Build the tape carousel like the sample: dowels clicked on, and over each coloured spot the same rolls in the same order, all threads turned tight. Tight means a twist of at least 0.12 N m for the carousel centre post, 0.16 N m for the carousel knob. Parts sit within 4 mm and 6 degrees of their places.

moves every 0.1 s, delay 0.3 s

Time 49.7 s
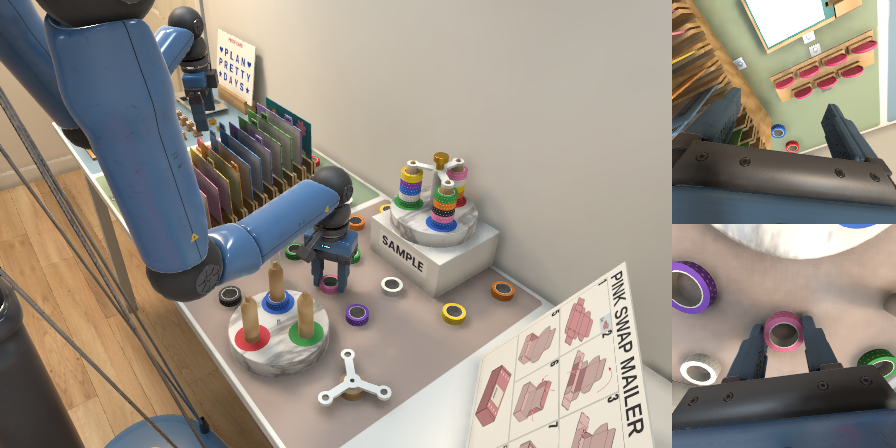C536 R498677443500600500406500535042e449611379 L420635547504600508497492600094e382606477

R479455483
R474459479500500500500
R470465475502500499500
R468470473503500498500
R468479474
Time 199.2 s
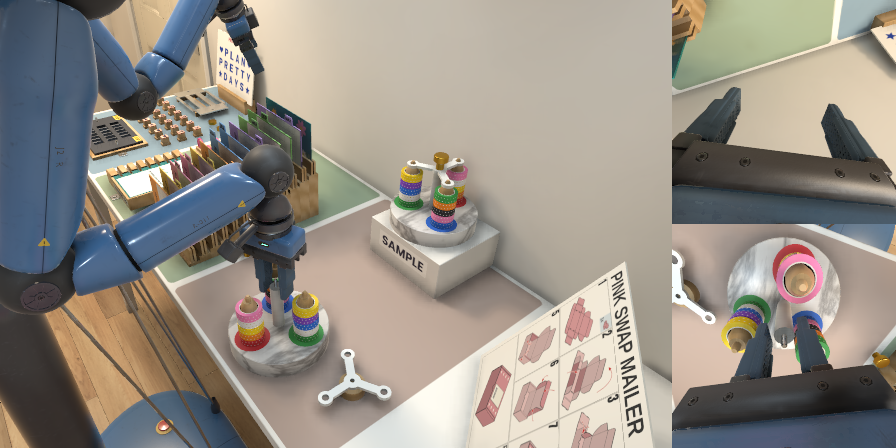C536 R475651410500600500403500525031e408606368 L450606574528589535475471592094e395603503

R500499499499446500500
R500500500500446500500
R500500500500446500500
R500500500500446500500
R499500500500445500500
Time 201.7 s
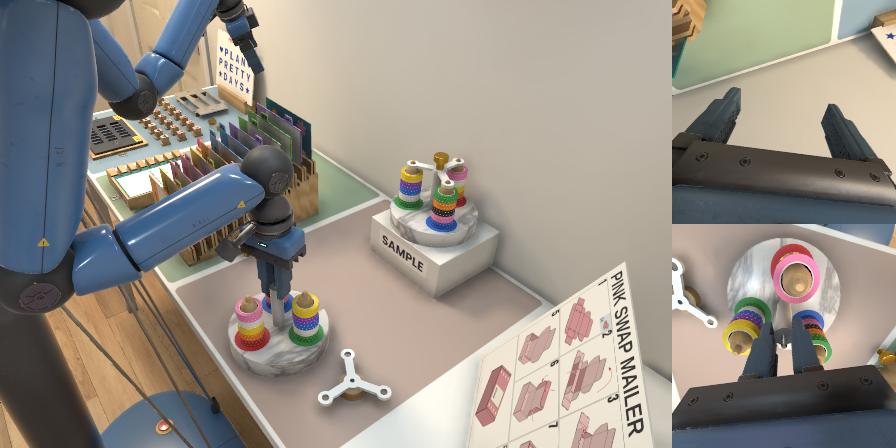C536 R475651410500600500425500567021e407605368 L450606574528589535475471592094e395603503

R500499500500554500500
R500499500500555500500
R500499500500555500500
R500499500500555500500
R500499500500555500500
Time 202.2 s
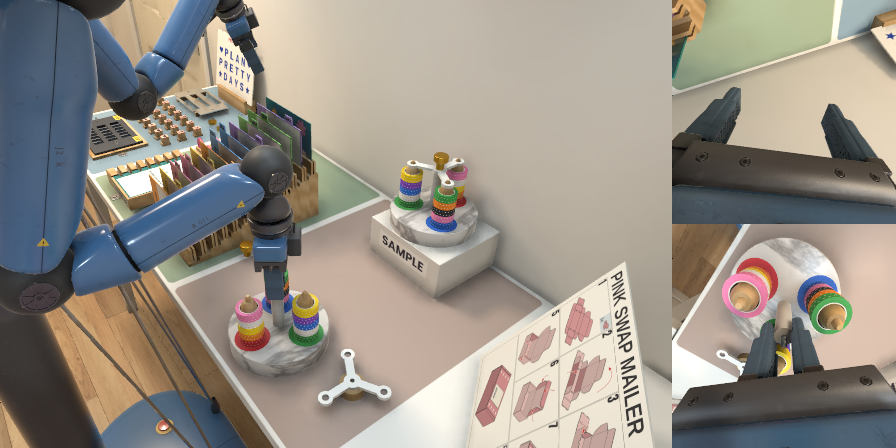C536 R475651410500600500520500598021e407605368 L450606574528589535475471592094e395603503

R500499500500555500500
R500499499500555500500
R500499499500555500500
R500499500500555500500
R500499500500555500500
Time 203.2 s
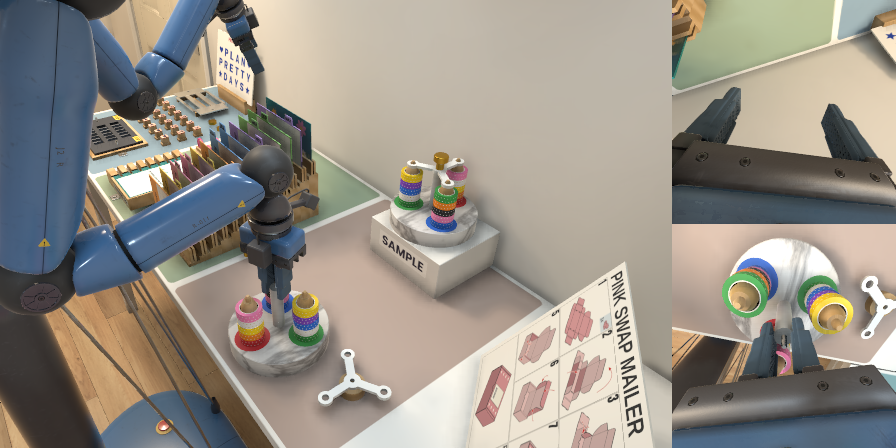C536 R475652410500600500577500436021e408605368 L450606574528589535475471592094e395603503

hold
R500499500500500500500
hold
R500499499500499500510
R500499499500498500500
R500499500500486500500
R500499500500464500500
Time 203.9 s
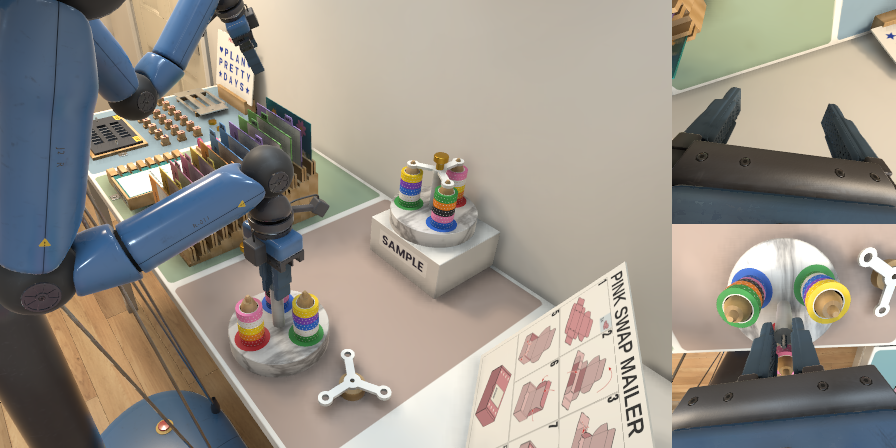C536 R475652410500600500570500429021e408605368 L450606574528589535475471592094e395603503

R500499500500450500500
R500500499500447500500
R500500500500446500500
R499500500500445500500
R499500500500446500500
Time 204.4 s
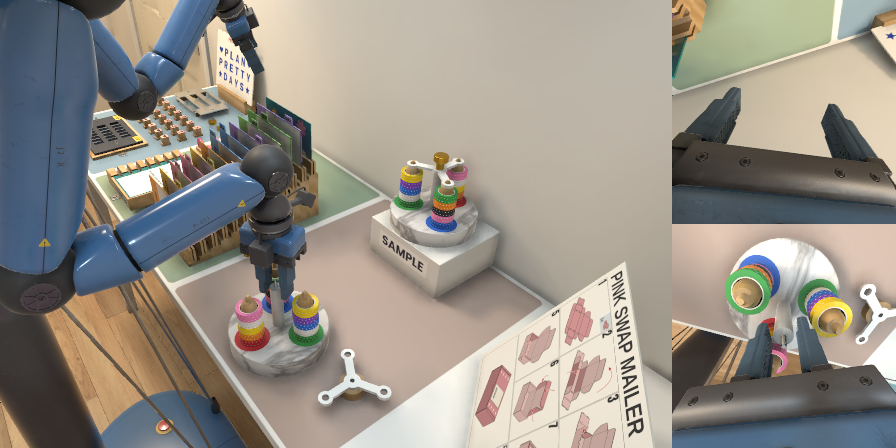C536 R475651410500600500598500478031e408605368 L450606574528589535475471592094e395603503

R500500500500446500500
R500500500500446500500
R500500500500446500500
R500499500500446500500
R500499500500446500500
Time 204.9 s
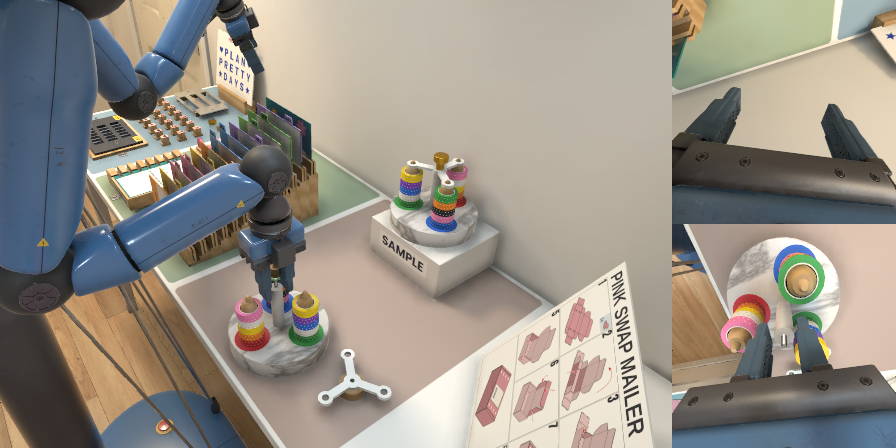C536 R475651410500600500568500573031e407605368 L450606574528589535475471592094e395603503

R500500500499446500500
R500500500499446500500
R500500499500446500500
R500500499500446500500
R500500500500446500500
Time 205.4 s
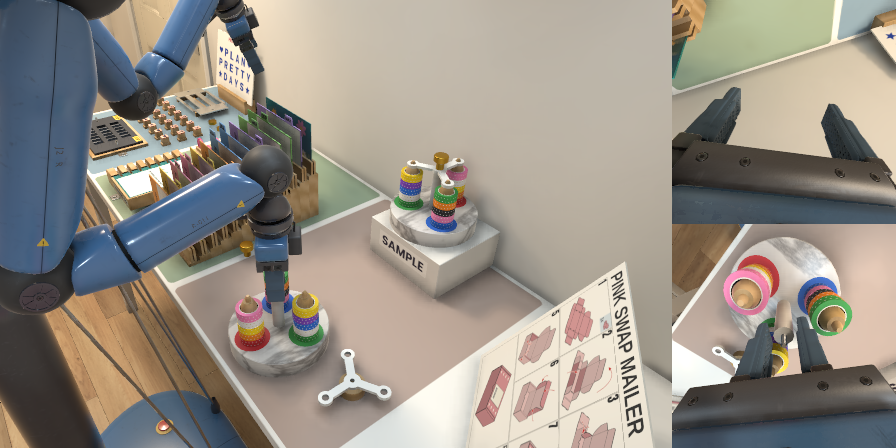C536 R475651410500600500473500596031e408605368 L450606574528589535475471592094e395603503

R500499500500446500500
R500499500500446500500
R499500500500446500500
R500500500500446500500
R500500500500446500500
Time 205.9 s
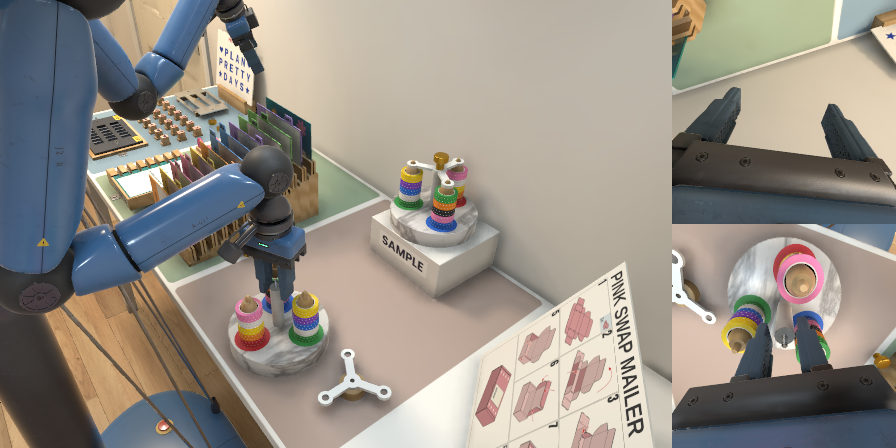C536 R475651409500600500403500526031e407605368 L450606574528589535475471592094e395603503

R500500500500446500500
R500500500500446500500
R500500500500446499500
R500500500500445499500
R499499499500446500500
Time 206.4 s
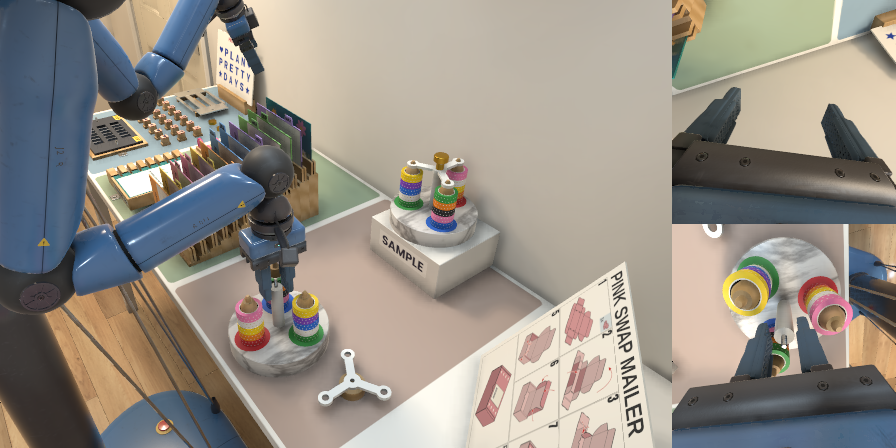C536 R475651410500600500428500430031e408606368 L450606574528589535475471592094e395603503

R500499500500446500500
R500500500500457500482
R500500500500478500500
R500500500500506500500
R500500500500533500500
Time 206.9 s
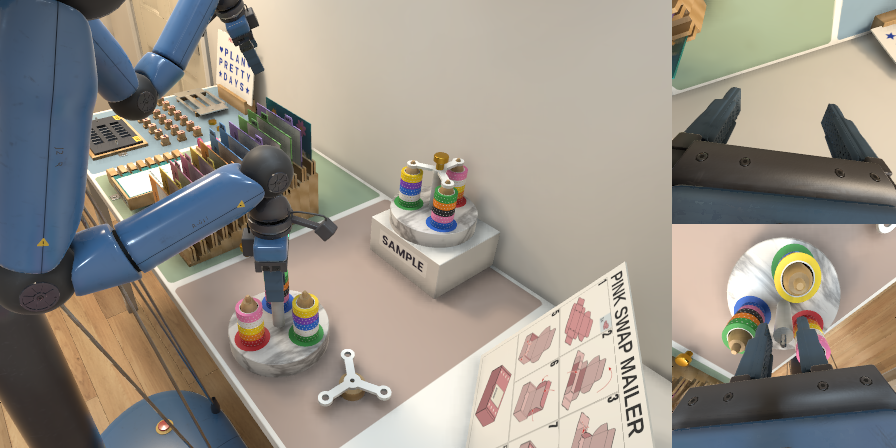C536 R475651410500600500522500402031e408605368 L450606574528589535475471592094e395603503

R500500500500549500500
R500500500500554500500
R500500500500555500500
R500500500500555500500
R500500500500555500490
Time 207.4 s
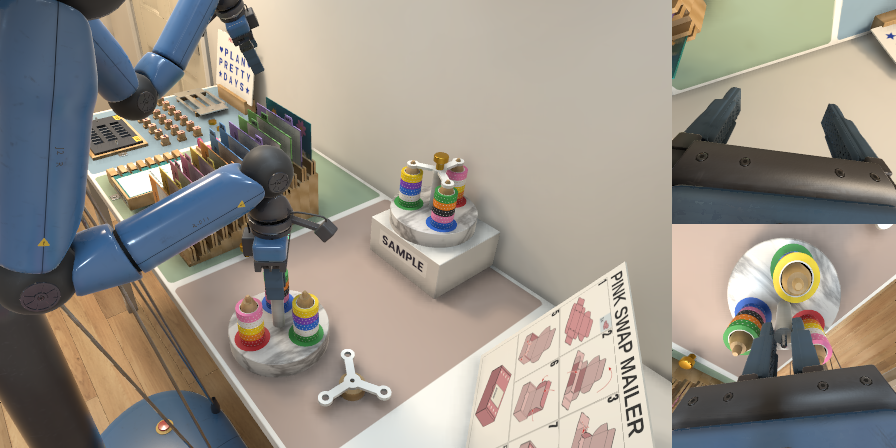C536 R475651410500600500479500402021e408605368 L450606574528589535475471592094e395603503

R500500500500555500500
R500500500500555500500
R500500500500554500500
R500500500500554500500
R500500500500555500500
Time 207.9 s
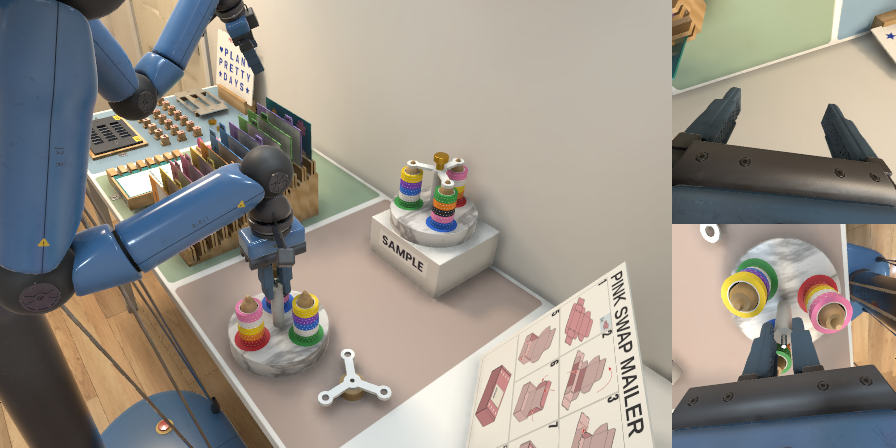C536 R475651410500600500405500470021e408605368 L450606574528589535475471592094e395603503

R500500500500555500500
R500500500500555500500
R500500500500555500500
R500500500500555500500
R500500500500555500500
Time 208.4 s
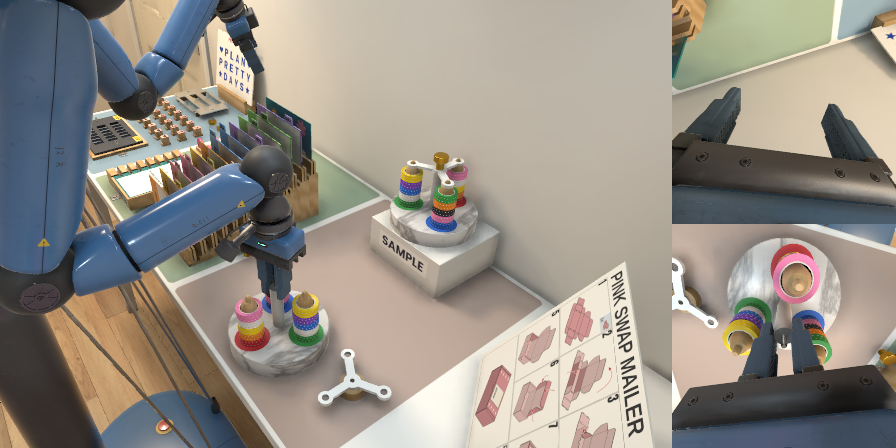C536 R475652410500600500426500567021e408605368 L450606574528589535475471592094e395603503

R500500500500554500500
R500500500500554500500
R500500500500555500500
R500500500500555500500
R500500500500555500500
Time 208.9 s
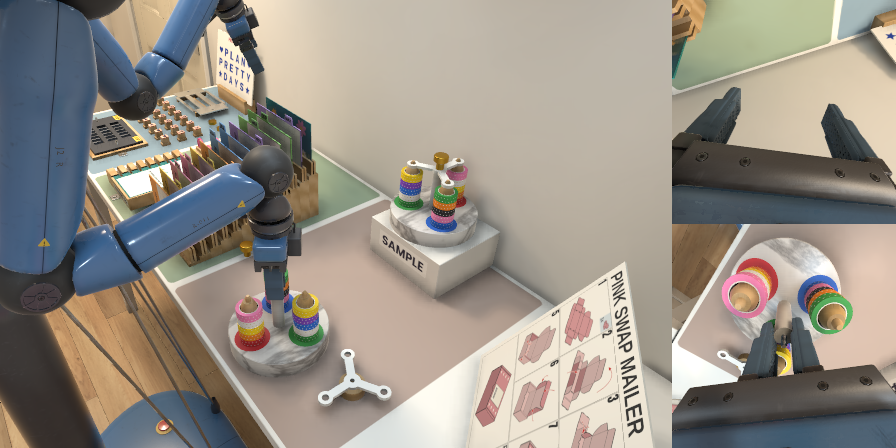C536 R475652410500600500520500598021e408605368 L450606574528589535475471592094e395603503

R500500500500555500500
R500500500500555500500
R500500499500555500500
R500500499500554500500
R500500500500554500500
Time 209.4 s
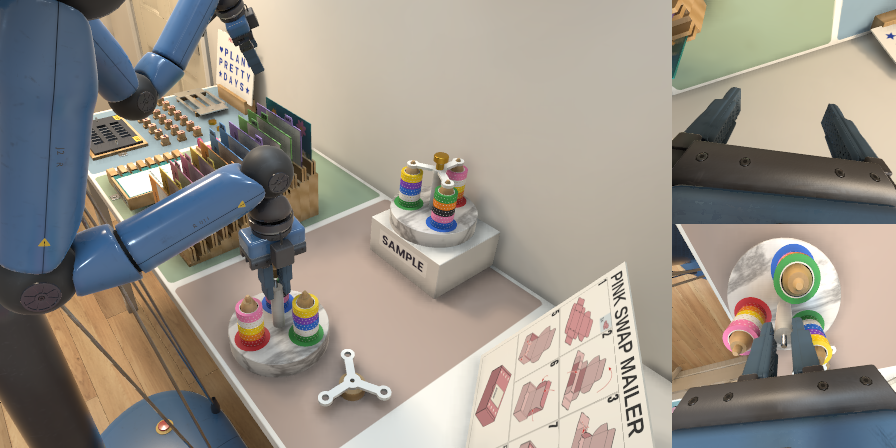C536 R475652410500600500595500531021e408605368 L450606574528589535475471592094e395603503

R500500500500555500500
R500500500500543500500
R500500500500520500500
hold
hold
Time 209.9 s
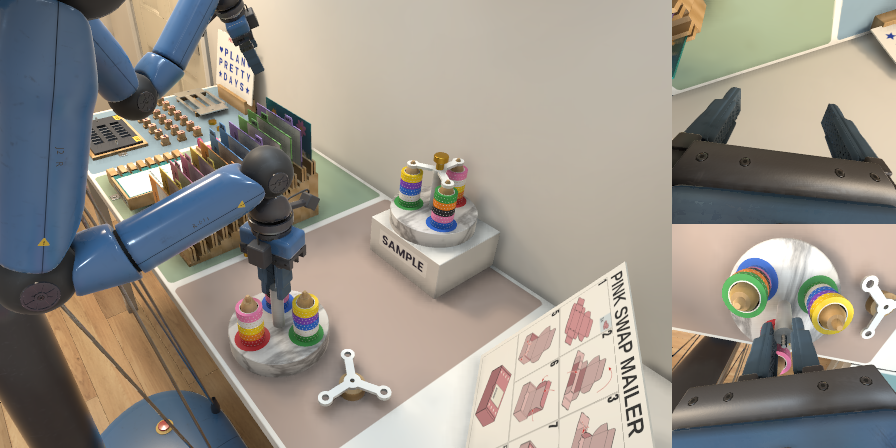C536 R475652410500600500576500435021e408605368 L450606574528589535475471592094e395603503

R500500499500498500511
R500500499500493500500
R500500500500475500500
R500500500500456500500
R500500500500448500500
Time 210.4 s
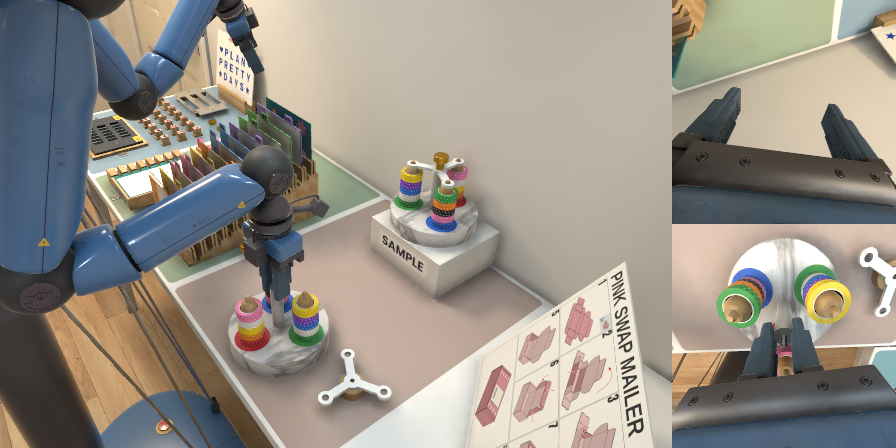C536 R475652410500600500572500430021e407605368 L450606574528589535475471592094e395603503

R500500500500446500500
R500499500500446500500
R500499500500446500500
R500500500500446500500
R500500500500446500500
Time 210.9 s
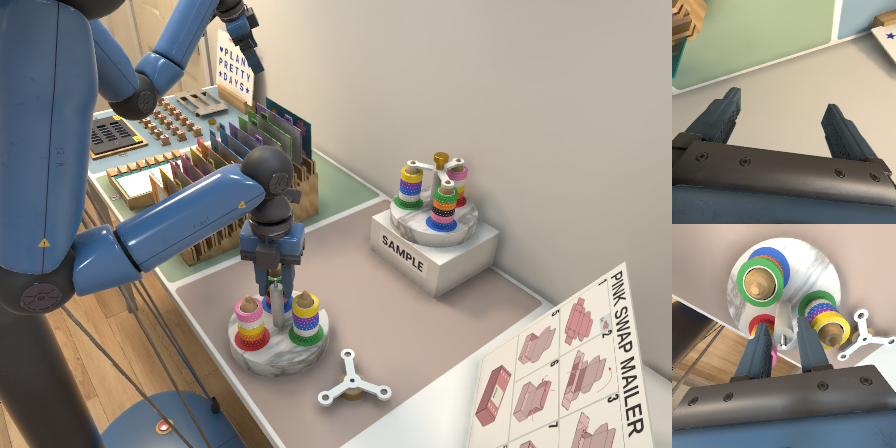C536 R475652410500600500600500509032e408605368 L450606574528589535475471592094e395603503

R500500499500446500500
R500500499500446500500
R499500500500446500500
R499499500500446500500
R500499500500445500500
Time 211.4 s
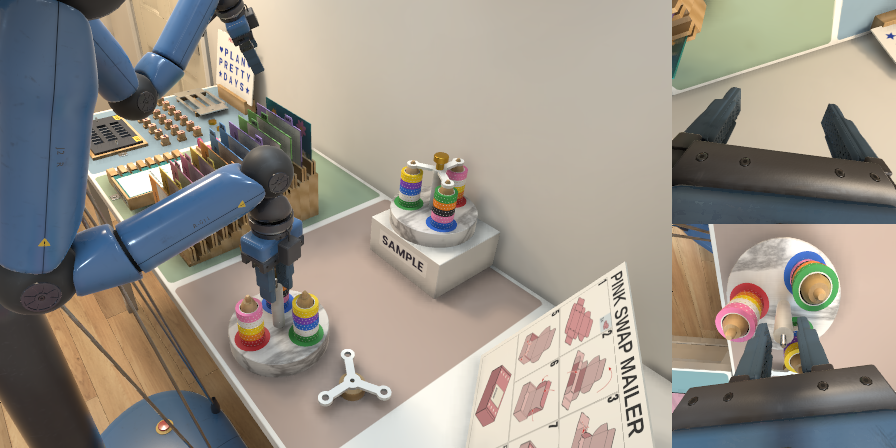C536 R475652409500600500543500590032e408605368 L450606574528589535475471592094e395603503

R500500500500445500500
R500500500500446500500
R500500500500446500500
R500500500500446500500
R500500500500446500500
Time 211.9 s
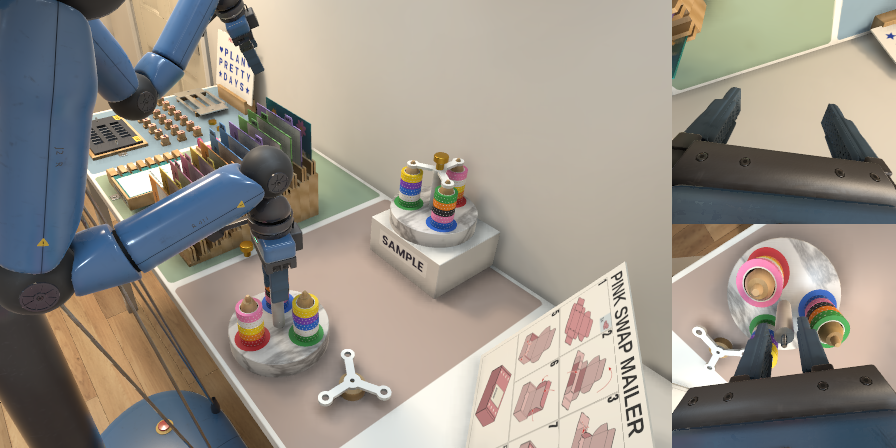C536 R475652410500600500444500583032e407605368 L450606574528589535475471592094e395603503

R500500500500446500500
R500500500500446500500
R500499500500446500500
R500499500500446500500
R500500500500446499500
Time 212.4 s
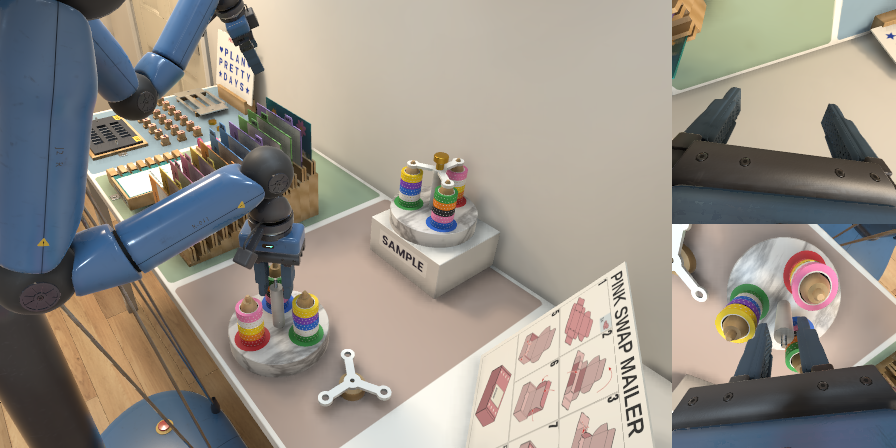C536 R475652410500600500400500495032e408605368 L450606574528589535475471592094e395603503

R500500499500446499500
R500500499500446500500
R500500500500446500500
R500500500500446500500
R500500500500449500481
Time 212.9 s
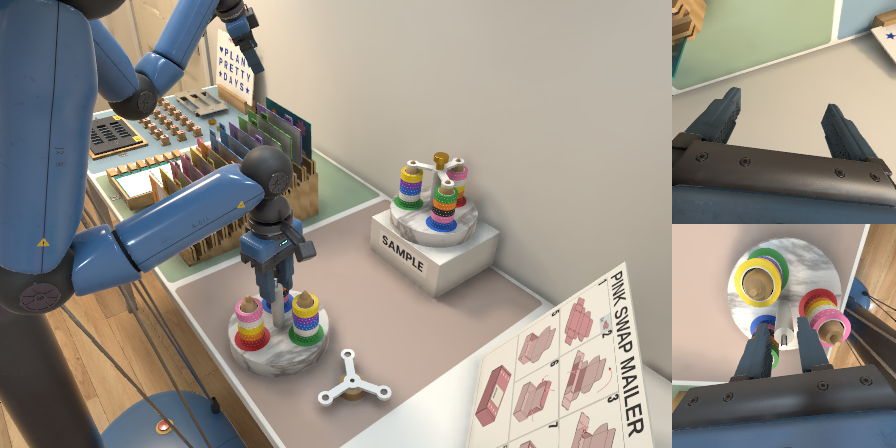C536 R475652409500600500453500412032e407605368 L450606574528589535475471592094e395603503

R500500500500467500500
R500499500500490500500
R500499500500519500500
R500500500500542500500
R499500500500550500500
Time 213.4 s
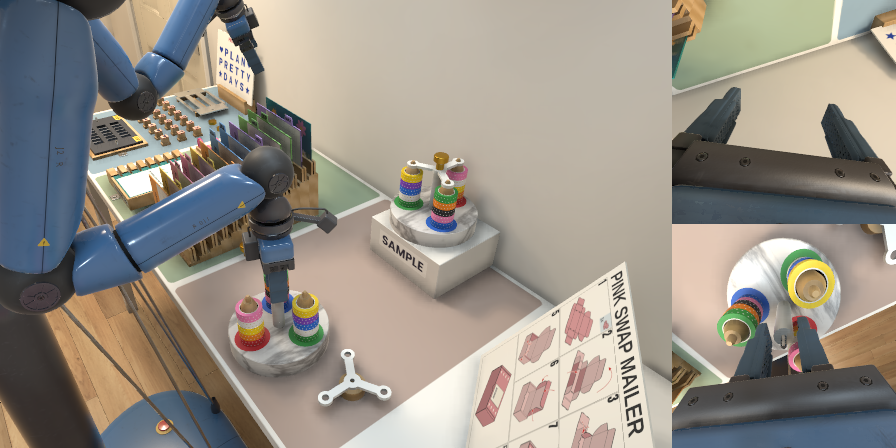C536 R475652410500600500531500405032e408605368 L450606574528589535475471592094e395603503

R499500500500551500500
R500500500500552500500
R500500500500552500500
R500500500500552500500
R500500500500552500500
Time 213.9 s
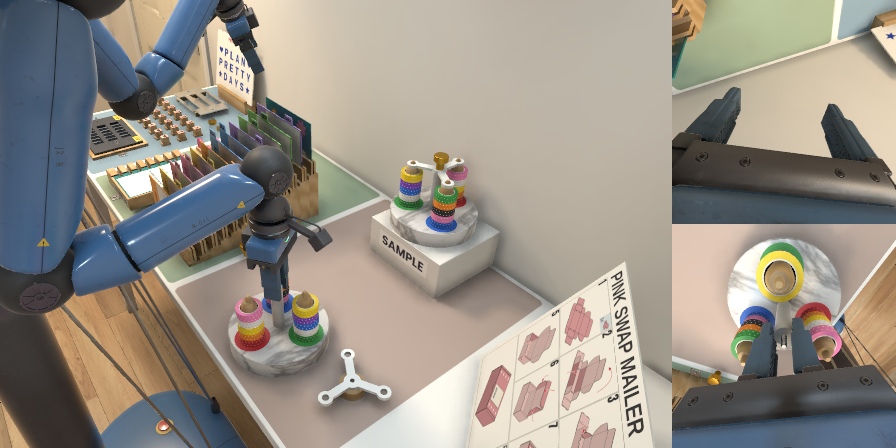C536 R475652410500600500453500412021e407605368 L450606574528589535475471592094e395603503

R500500500500552500500
R500500500500552500500
R500500500500553500500
R500500500500552500500
R500500500500552500500
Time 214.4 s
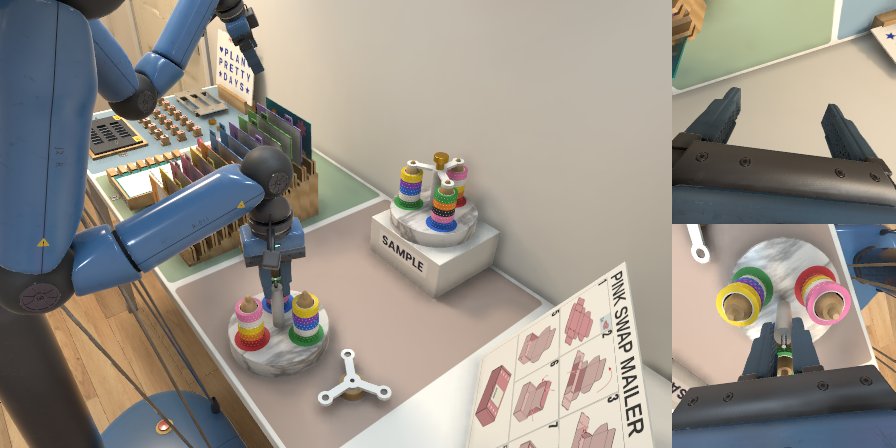C536 R475652410500600500400500491021e407605368 L450606574528589535475471592094e395603503

R500500500500552500500
R500500500500552500500
R500500500500552500500
R500500500500552500500
R500500500500552500500
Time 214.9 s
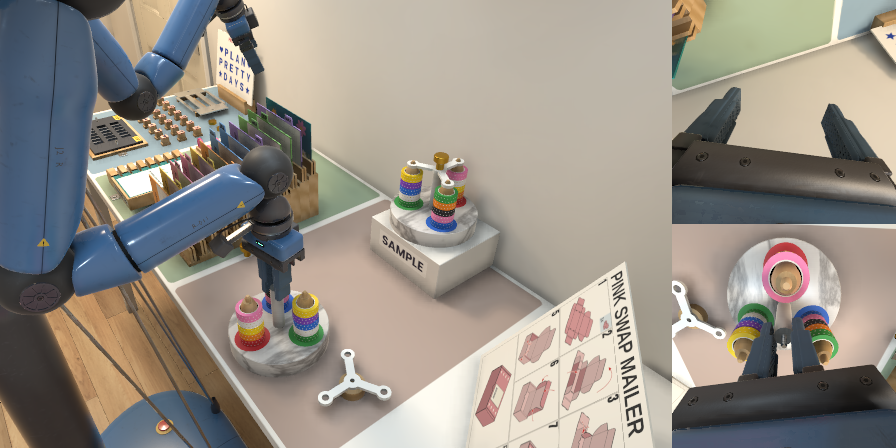C536 R475652410500600500439500579021e408605368 L450606574528589535475471592094e395603503

R500500500500553500500
R500500500500552500500
R500500500500552500500
R500500500500552500500
R500500500500552500500
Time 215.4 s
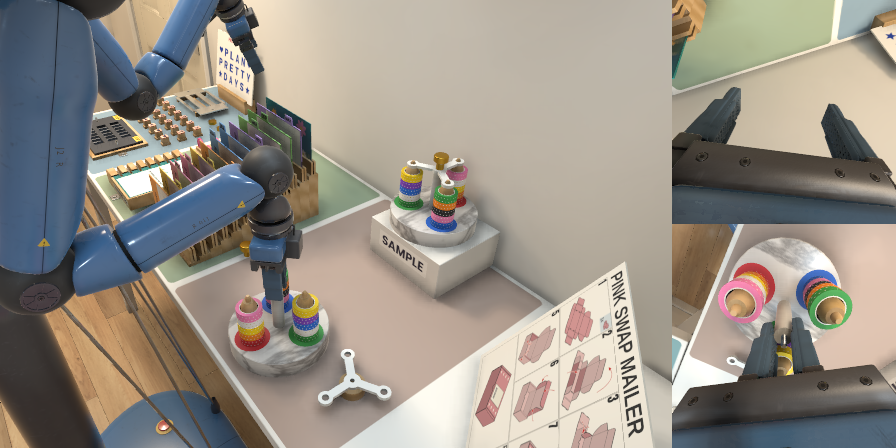C536 R475652410500600500533500594021e408605368 L450606574528589535475471592094e395603503

R500500500500552500500
R500500500500553500500
R500500500500553500500
R500500499500553500500
R500500499500550500500
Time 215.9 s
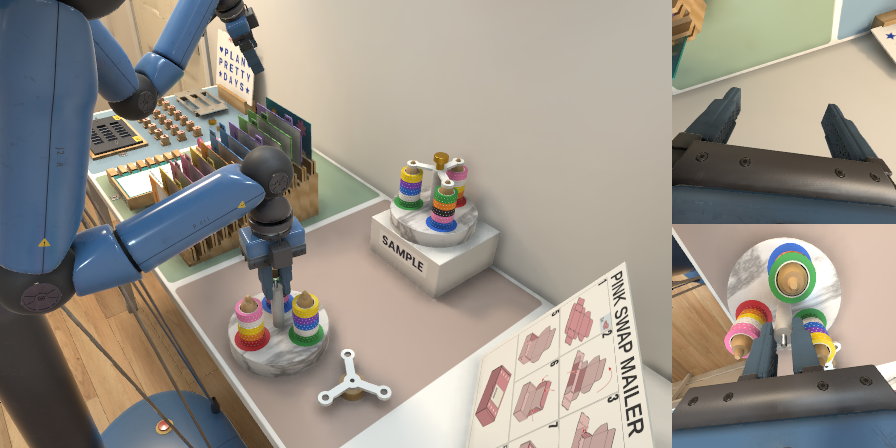C536 R475652410500600500597500525021e408605368 L450606574528589535475471592094e395603503

R500500500500531500500
R500500500500512500500
hold
hold
R500500500500519500500
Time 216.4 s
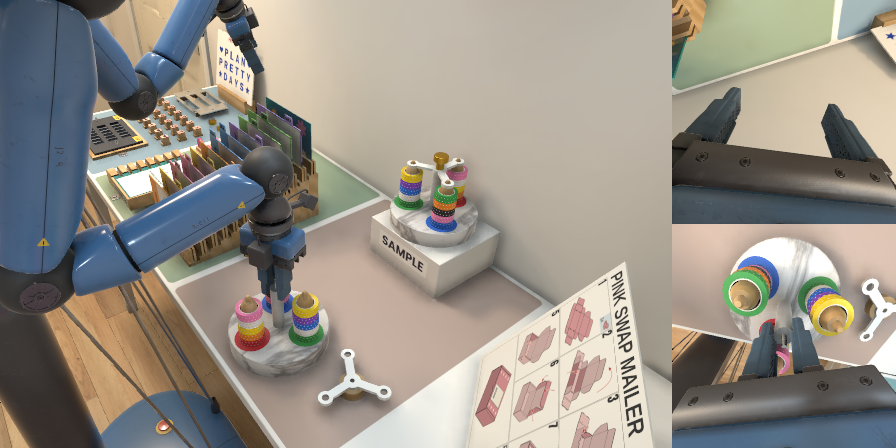C536 R475652410500600500587500451021e408605368 L450606574528589535475471592094e395603503

R500500500500535500500
R500500500500526500500
R500500500500510500500
hold
hold
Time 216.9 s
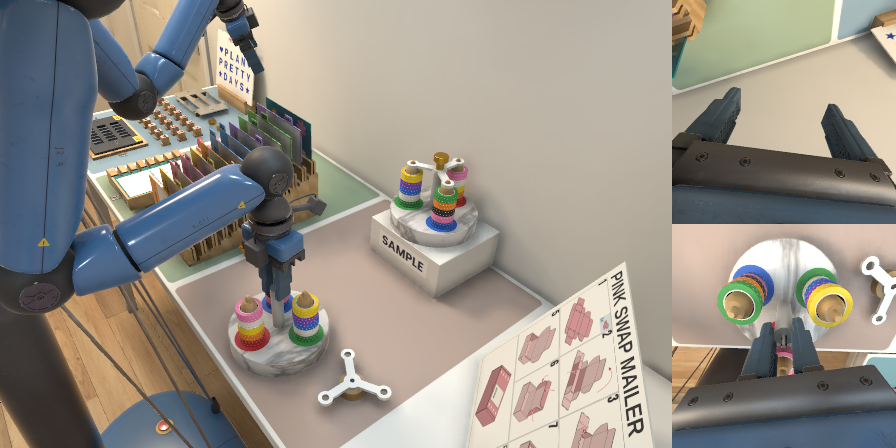C536 R475652410500600500568500427021e408605368 L450606574528589535475471592094e395603503

R500500500500499500510
R500500500500495500500
R500500500500479500500
R500500499500461500500
R500500499500454500500
